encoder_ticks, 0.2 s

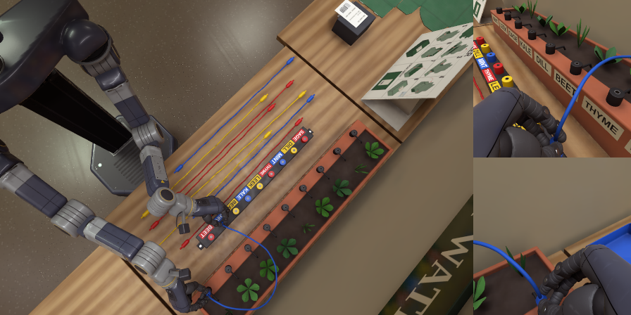R joints -7 72 -23 38 -5 -63 87, 794 -68 995, 48 40 -78, 65 -76 1, 0, tips 18 41 123, 25 59 127, 6 53 124, -10 41 62, -21 40 56. L joints -18 48 -6 68 -38 -84 103, 683 113 937, 60 -16 -78, -28 -96 -1, 0, tips 14 -43 122, 24 -53 125, -1 -60 126, -10 -42 59, -21 -40 53. Torso joints 533. Base. Camera 690 156 1932, -13 16 -98, 71 70 2
1966,2863,1784,2479,1991,1333,3042,0,18,41,123,25,59,127,6,53,124,-10,41,62,-21,40,56,1847,2594,1984,2822,1621,1093,3216,0,14,-43,122,24,-53,125,-1,-60,126,-10,-42,59,-21,-40,53,533,0,0,2048

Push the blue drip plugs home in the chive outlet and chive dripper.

1953,2873,1782,2421,1990,1358,3050,0,16,44,122,23,50,124,6,54,124,-10,41,61,-21,40,56,1848,2589,1987,2799,1628,1100,3223,0,17,-61,114,21,-42,120,5,-45,119,-10,-42,59,-21,-41,53,531,0,0,2048
